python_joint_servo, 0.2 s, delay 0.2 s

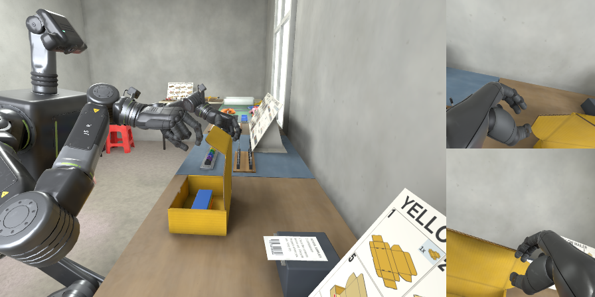R joints 75 35 -47 136 24 -101 76, 500 -100 251, 53 25 -81, 85 -16 50, 26, tips 15 26 124, 24 67 125, 6 68 125, -10 40 65, -21 38 58. L joints 76 64 -57 113 63 -50 88, 579 205 194, 26 -72 -64, -94 -34 0, 26, tips 15 -26 125, 24 -67 125, 6 -67 125, -10 -40 67, -21 -39 59. Torso joints 191. Base. Camera 644 -730 421, -9 96 -28, 100 10 0
right.servo_j([1.303, 0.602, -0.816, 2.373, 0.415, -1.761, 1.330])
right.gripper.move(0.026)
right.move_thumb(0.015, 0.026, 0.124)
right.move_index(0.024, 0.067, 0.125)
right.move_middle(0.006, 0.068, 0.125)
right.move_ring(-0.010, 0.040, 0.065)
right.move_little(-0.021, 0.038, 0.058)
left.servo_j([1.323, 1.114, -0.987, 1.965, 1.100, -0.876, 1.544])
left.gripper.move(0.026)
left.move_thumb(0.015, -0.026, 0.125)
left.move_index(0.024, -0.067, 0.125)
left.move_middle(0.006, -0.067, 0.125)
left.move_ring(-0.010, -0.040, 0.067)
left.move_little(-0.021, -0.039, 0.059)
torso.move(0.191)
base.move(0.000, 0.000, 0.000)

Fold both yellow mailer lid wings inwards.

right.servo_j([1.198, 0.759, -0.482, 2.134, 0.983, -1.654, 1.248])
right.gripper.move(0.027)
right.move_middle(0.007, 0.068, 0.125)
right.move_ring(-0.010, 0.040, 0.066)
right.move_little(-0.021, 0.039, 0.059)
left.servo_j([1.322, 1.111, -0.988, 1.966, 1.094, -0.877, 1.548])
left.move_index(0.024, -0.067, 0.126)
